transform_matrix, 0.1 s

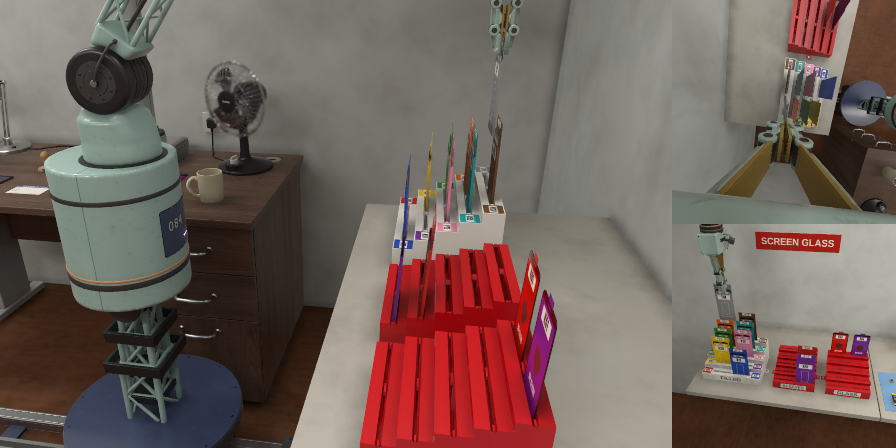R 858 57 420, 0 -1 -100, -100 -1 0, 1. Base. Camera 731 -1137 535, -16 90 -40, 99 17 0
matrix: 0.010 -1.000 0.002 0.858 -1.000 -0.010 -0.009 0.057 0.009 -0.002 -1.000 0.420; gripper: 0.001
base: 0.000 0.000 0.000

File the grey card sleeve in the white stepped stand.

matrix: 0.010 -1.000 0.011 0.858 -1.000 -0.010 -0.001 0.055 0.001 -0.011 -1.000 0.366; gripper: 0.000
